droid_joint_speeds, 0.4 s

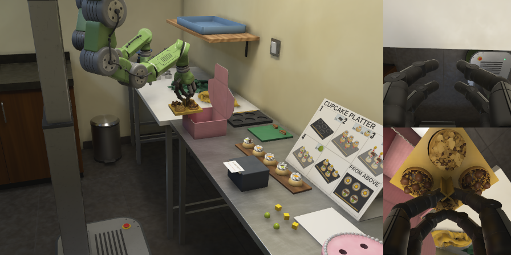R joints -34 -13 62 57 39 -111 -64, 470 84 162, 18 19 -97, -71 71 1, 3, tips 19 -9 145, 18 10 146, -18 4 145, -18 -5 145. L joints 44 -21 61 66 51 -137 98, 356 462 144, 0 0 -100, 0 -100 0, 24, tips 18 20 147, 18 -20 147, -18 -20 147, -18 20 146. Torso joints 836. Base. Camera -58 -1480 724, 31 86 -40, 94 -33 2

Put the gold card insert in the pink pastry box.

[0.29, 0.27, -0.13, -0.18, 0.06, 0.03, -0.30, 1.00, 0.000, 0.000, 0.000, 0.000, 0.000, 0.000, 0.000, 0.000, 0.000, 0.000, 0.000, 0.000, 0.00, -0.01, 0.00, 0.01, 0.00, 0.00, 0.00, 0.81, 0.000, 0.000, 0.000, 0.000, 0.000, 0.000, 0.000, 0.000, 0.000, 0.000, 0.000, 0.000, 0.000, 0.000, 0.000, 0.000]
